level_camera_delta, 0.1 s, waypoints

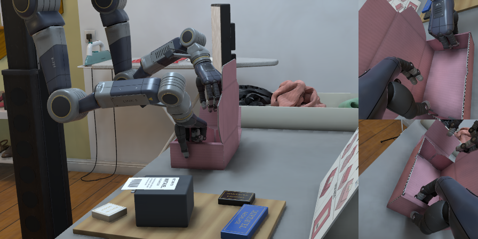R 6 419 1430, 3 100 2, 37 -2 93, 4, tips 16 37 122, 23 55 123, 6 56 123, -10 43 55, -22 42 51. L 78 322 1608, 3 100 -3, -40 4 92, 42, tips 15 -18 125, 23 -74 126, 6 -75 125, -10 -40 66, -21 -39 60. Base. Camera 1225, -1 22 98, 100 4 0

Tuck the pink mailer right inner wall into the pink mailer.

R499510500501501502497t502520492i498491496m500493497r500499502l500499501 L501504494501518501496t500495499i500504500m500501500r500500500l500500499 B500500500
